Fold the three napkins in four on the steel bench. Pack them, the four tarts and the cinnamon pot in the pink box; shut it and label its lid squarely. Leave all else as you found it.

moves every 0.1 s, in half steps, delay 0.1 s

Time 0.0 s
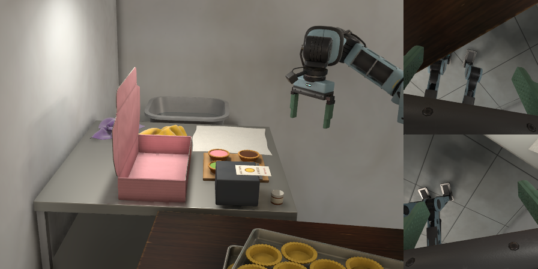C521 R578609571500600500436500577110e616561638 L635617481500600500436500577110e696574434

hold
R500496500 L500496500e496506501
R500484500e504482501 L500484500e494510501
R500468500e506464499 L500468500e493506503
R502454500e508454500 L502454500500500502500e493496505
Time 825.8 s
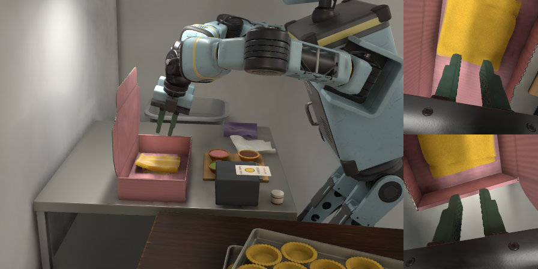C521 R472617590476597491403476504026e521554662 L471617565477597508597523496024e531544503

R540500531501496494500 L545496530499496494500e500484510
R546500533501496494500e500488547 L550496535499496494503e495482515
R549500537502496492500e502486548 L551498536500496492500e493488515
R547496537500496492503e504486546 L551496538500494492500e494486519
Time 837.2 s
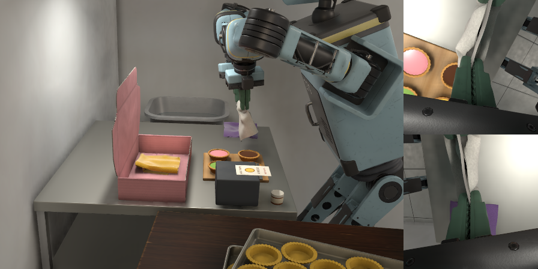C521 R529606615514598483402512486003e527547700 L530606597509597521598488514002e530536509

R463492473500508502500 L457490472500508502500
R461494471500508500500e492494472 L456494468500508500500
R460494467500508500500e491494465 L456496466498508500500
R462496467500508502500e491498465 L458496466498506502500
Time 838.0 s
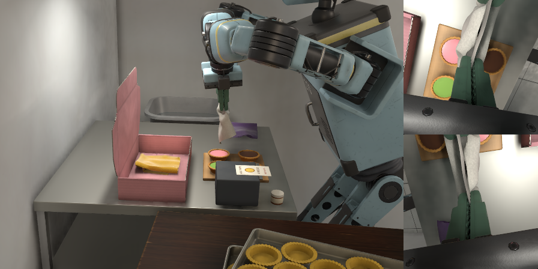C521 R513604602511598482401510496003e523546686 L513604583509598520599490504002e534541499

R475502456500506502500 L475500454e518506473
R478502452500506502500 L474500451498504502500e518506475
R478502452502506502500 L474500451498506502500e518508475
R479504454 L475504454500506500500e518510475
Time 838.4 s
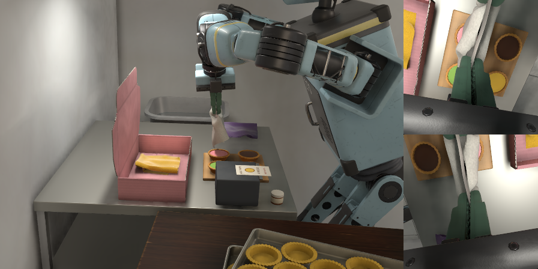C521 R509604593509598481400509499003e522546678 L508604575509598520600491501002e537542494

R478500458500504502500 L475500458500504502500
R477502466 L475500464
R475504472500504500500 L475502472498502500500
R474504478 L472504477500502500500
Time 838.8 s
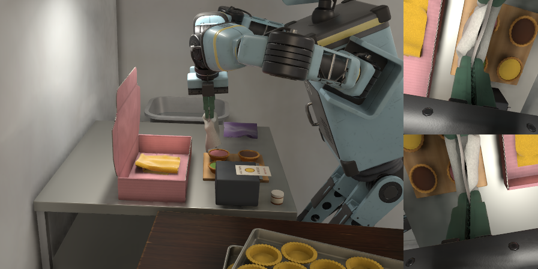C521 R504604584508598481400508502003e521548668 L502604565509598519600492498002e540544490

R473506484500502502500 L471504483500502502500
R470508487 L470506485
R470510487e503502476 L470508487500500502500
R470512489e503502476 L470512489
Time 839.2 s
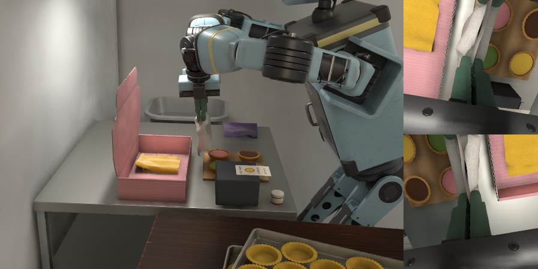C521 R498606580507598481400508503003e521550663 L496605562508598519600492497002e540546490

R469512491502500502500e502510480 L472512490500500502500
R470514496 L471514494
R470512497 L470510496
R469516501500500502500 L469514499500500502500
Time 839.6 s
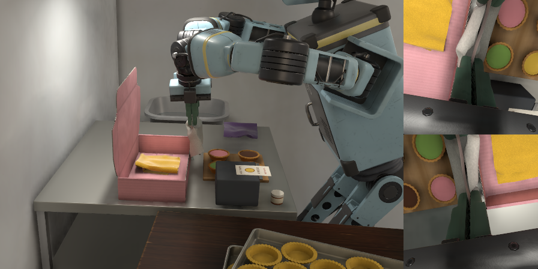C521 R491608578506598481400507503003e522552658 L490608560508598519600493497002e538548492

R469518501 L469516499499500504500
R469518501501500504500 L467520499e486504515
R467520503501500504500 L467520501499500504500e486502517
R469522503 L469520501
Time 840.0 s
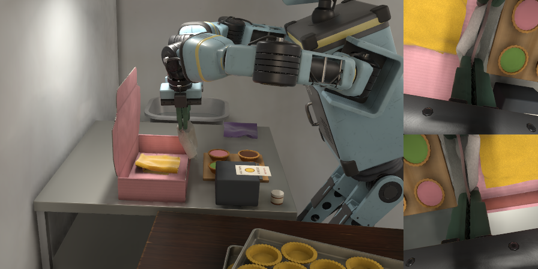C521 R485612578505598481400506503003e522555654 L483611560506598519600494497002e535549495

R473522502500500502500 L473520500499500504500
R477518501501500504500 L478516499
R483510502 L484510500
R491504502 L492506500
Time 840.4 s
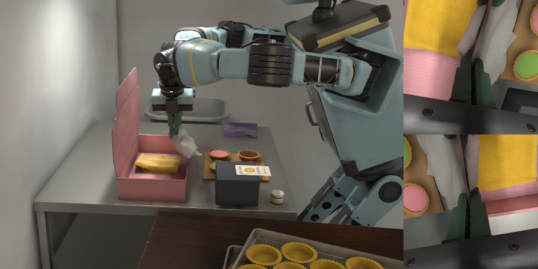C521 R478616578503598481400503503003e522559651 L477616560504598519600496497002e532551498

R498502502
hold
hold
hold
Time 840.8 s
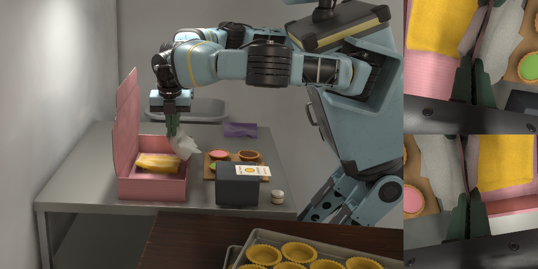C521 R478617579502598481400503503003e522559651 L476616560504598519600497497002e531551498

R504484501 L504484499
R508468502 L508468500
R511454505 L512454503502500502500
R513450505e502466511 L514450503
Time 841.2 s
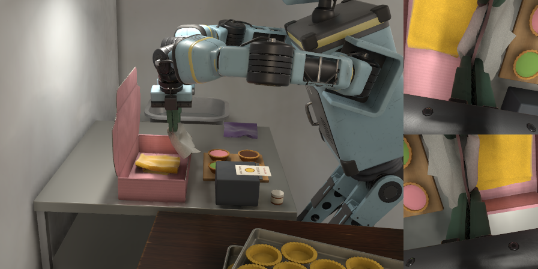C521 R479612579502598481400503503003e522557651 L477612560504598519600497497002e532550498

R511448505500500502500e503464515 L511448505
R511452506e503466515 L509450504
R508460508e501474513 L509460506498500502500e504476499
R506470510502500500500 L507470508e505478503
